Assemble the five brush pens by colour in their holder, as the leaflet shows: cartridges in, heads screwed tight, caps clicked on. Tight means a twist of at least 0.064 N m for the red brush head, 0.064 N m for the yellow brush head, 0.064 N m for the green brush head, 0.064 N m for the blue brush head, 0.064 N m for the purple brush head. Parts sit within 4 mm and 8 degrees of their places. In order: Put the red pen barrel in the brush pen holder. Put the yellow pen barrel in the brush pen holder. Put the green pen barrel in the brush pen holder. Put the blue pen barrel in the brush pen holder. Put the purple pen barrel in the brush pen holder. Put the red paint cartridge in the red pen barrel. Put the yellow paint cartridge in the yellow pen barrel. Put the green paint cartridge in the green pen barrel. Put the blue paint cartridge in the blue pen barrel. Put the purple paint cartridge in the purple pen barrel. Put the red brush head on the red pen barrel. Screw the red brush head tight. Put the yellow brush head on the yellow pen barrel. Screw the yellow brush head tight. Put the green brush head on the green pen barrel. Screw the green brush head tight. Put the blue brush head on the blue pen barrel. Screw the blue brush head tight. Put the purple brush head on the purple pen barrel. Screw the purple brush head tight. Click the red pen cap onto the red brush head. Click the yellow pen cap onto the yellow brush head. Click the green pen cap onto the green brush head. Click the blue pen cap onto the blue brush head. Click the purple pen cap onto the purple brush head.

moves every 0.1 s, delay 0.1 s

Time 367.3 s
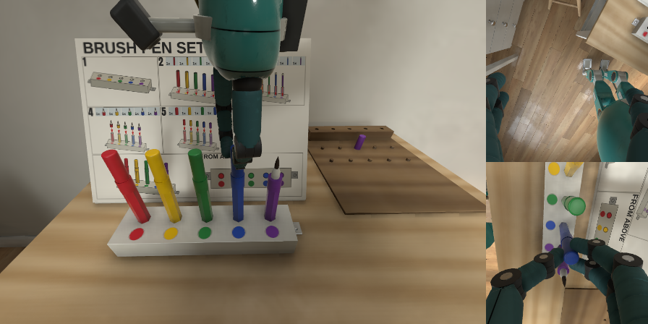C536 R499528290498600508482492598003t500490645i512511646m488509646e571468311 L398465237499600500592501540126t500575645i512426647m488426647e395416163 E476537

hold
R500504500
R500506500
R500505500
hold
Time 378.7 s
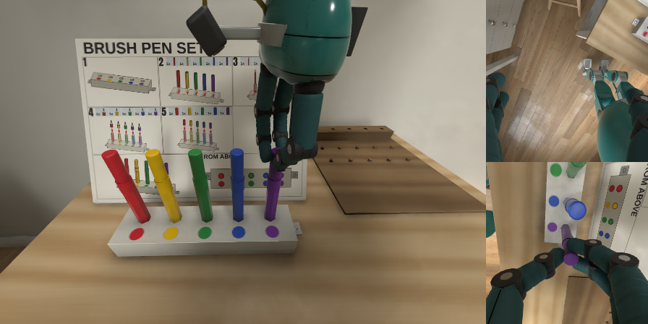C536 R511529291498600505482495598003t500490645i512508646m488512646e583466309 L398465237499600500592501540126t500575645i512426647m488426647e395416163 E476537

R501508500500500499500t500514493i500489495m500489496
R501504500
R502500500
R502496500
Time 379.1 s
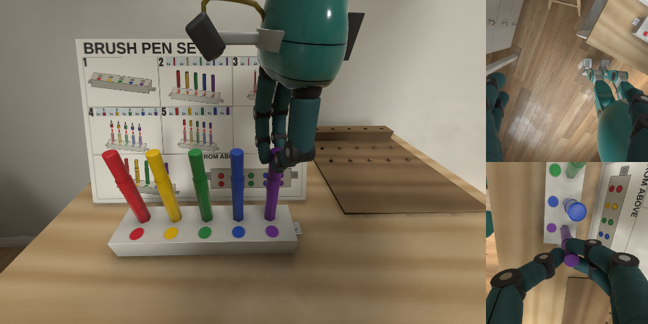C536 R511530291499600506482494598003t500490644i512507645m488512646e583467309 L397465237499600500592501540126t500575645i512426647m488426647e395416163 E476537

R501494500
R500494500
hold
hold
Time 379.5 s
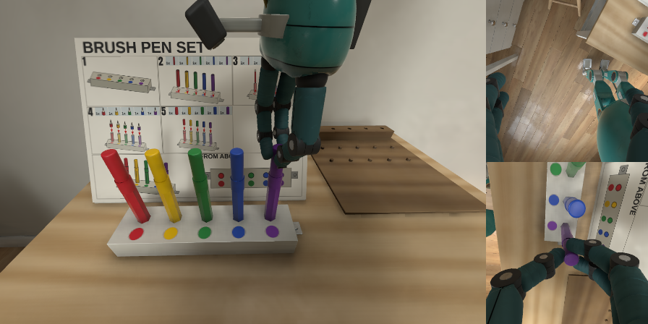C536 R511528290499600505482494598003t500490644i512507645m488513646e583465309 L398465237499600500592501540126t500575645i512426647m488426647e395416163 E476537

hold
R500504500
R500507500
hold
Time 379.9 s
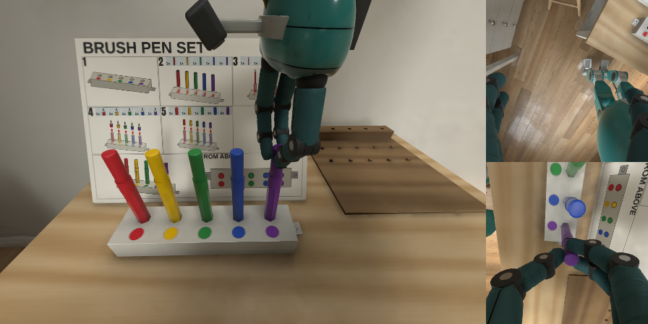C536 R511528290499600505482495598003t500490644i512507645m488513646e583465309 L398465237499600500592501540126t500575645i512426647m488426647e395416163 E476537

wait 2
R500501500t500511495i500492497m500490496
Rt500504499i500497499m500497499
Rt500499500i500501500m500501500
Rt500498500i500502500m500502500
Rt500497500i500503500m500503500
